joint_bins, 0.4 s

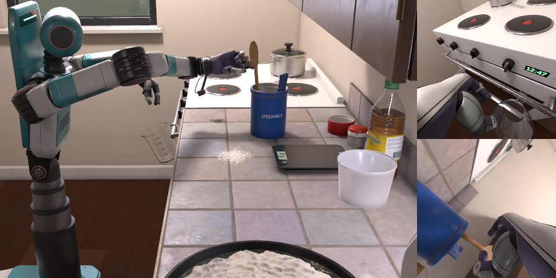R joints 122 12 -113 88 14 -73 16, 742 -10 1123, 76 -64 10, 64 77 3, 17, tips 17 23 105, 17 73 105, 6 36 86, -8 31 78, -18 32 70. L joints 120 115 -104 136 69 -80 89, 353 435 870, 16 -40 -90, -50 -82 28, 34, tips 15 -23 122, 23 -72 123, 6 -72 123, -9 -32 78, -18 -32 70. Torso joints 268. Camera 619 -1641 1519, -1 93 -37, 100 1 -1

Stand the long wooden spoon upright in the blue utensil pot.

149 115 141 140 154 107 117 45 128 128 128 128 128 128 128 128 128 128 128 128 128 128 128 128 127 128 128 128 128 129 94 128 128 128 128 128 128 128 128 128 128 128 128 128 128 128 128
